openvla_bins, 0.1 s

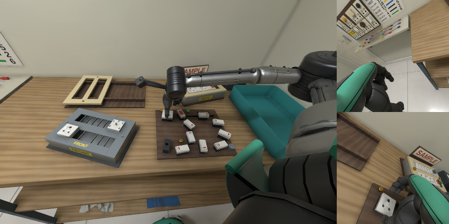R -3 -11 555, -9 72 68, 9 -68 73, 56, tips 15 11 124, 24 82 125, 6 83 125, -10 41 66, -22 39 59. L -651 199 63, -8 72 69, 57 60 -56, 33, tips 15 -13 124, 15 -80 126, 6 -43 74, -10 -40 66, -21 -39 60. Base. Head -35 37. Camera 435, 8 -72 -68

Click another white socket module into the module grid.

128 132 132 128 127 127 150 128 128 128 128 128 128 128 128 128 128 128 128 128 128 128 128 128 128 128 128 128 90 128 128 128 128 128 128 128 128 128 128 128 128 128 128 128 128 128 128 128 128
